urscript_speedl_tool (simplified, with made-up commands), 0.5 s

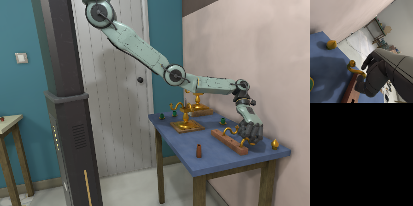R 399 415 830, -28 96 -8, 26 0 -97, 12, tips 23 35 129, 24 78 130, 8 52 89, -13 48 80. Base. Camera 470, -1 25 97, 100 5 0

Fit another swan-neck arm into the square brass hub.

speedl(in_tool([-0.002, 0.001, -0.002, 0.00, 0.00, 0.00]), a=5)
rq_move(251)
set_thumb([0.000, 0.007, 0.000])
set_index([0.002, -0.016, 0.000])
set_middle([0.000, 0.000, 0.000])
set_ring([0.000, 0.000, 0.000])
set_base([0.000, 0.000, 0.000])
